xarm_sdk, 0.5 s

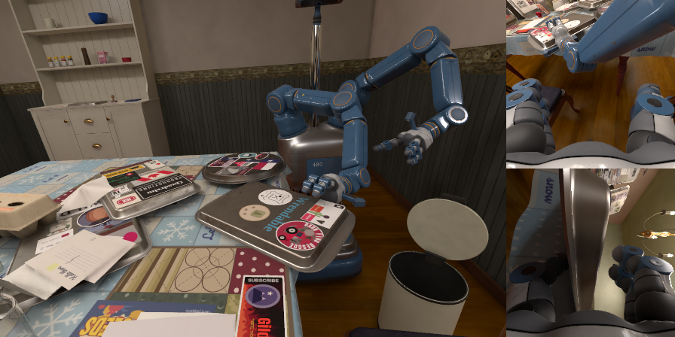R 681 -223 775, 62 -79 5, -3 4 100, 50, tips 0 -37 116, 15 36 117, -15 36 117. L 494 101 823, 17 -91 -38, -98 -13 -12, 115, tips 0 72 116, 15 -71 117, -15 -71 117. Camera 1192 -394 1092, -92 5 -38, 8 99 -6
right.set_servo_cartesian([680.7, -222.8, 775.2, 87.2, 0.0, 38.0])
right.set_gripper_position(372)
right.move_thumb(0.0, -36.9, 115.9)
right.move_index(15.3, 35.6, 117.2)
right.move_middle(-14.9, 36.0, 116.8)
left.set_servo_cartesian([493.8, 100.6, 823.1, -162.5, -66.5, -98.6])
left.set_gripper_position(850)
left.move_thumb(0.0, 72.0, 115.6)
left.move_index(15.2, -70.7, 117.3)
left.move_middle(-15.2, -70.7, 117.3)

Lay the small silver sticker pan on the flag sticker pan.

right.set_servo_cartesian([679.2, -225.7, 774.7, 87.2, 0.0, 37.8])
right.set_gripper_position(321)
right.move_thumb(0.0, -31.9, 115.9)
right.move_index(15.3, 30.6, 117.2)
right.move_middle(-14.9, 32.0, 116.8)
left.set_servo_cartesian([493.6, 100.6, 823.5, -162.4, -66.5, -98.7])
